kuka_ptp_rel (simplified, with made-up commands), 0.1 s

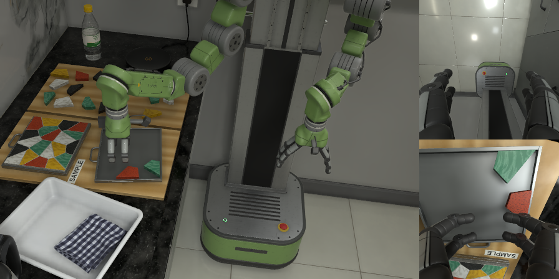R joints 36 10 38 70 106 163 60, 460 -472 50, 0 -1 -100, 98 19 0, 44, tips 19 -30 130, 18 30 131, -18 30 130, -18 -30 130. L joints -22 -41 80 71 124 143 -124, 381 77 26, 0 0 -100, 0 -100 0, 126, tips 18 74 147, 18 -74 147, -18 -74 147, -18 74 147. Torso joints 694. Base. Camera 1406 -172 978, -75 -3 -66, -10 99 7

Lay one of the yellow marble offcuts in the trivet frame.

R: PTP_REL {A1 3.43, A2 -1.54, A3 1.90, A4 -0.33, A5 0.05, A6 0.16, A7 -3.08}
R: GRIP(43.9)
R: SET_ring({ring_x 0.0, ring_y -1.1, ring_z 0.1})
L: PTP_REL {A1 0.01, A2 0.06, A3 -0.02, A4 -0.05, A5 0.01, A6 0.00, A7 0.00}
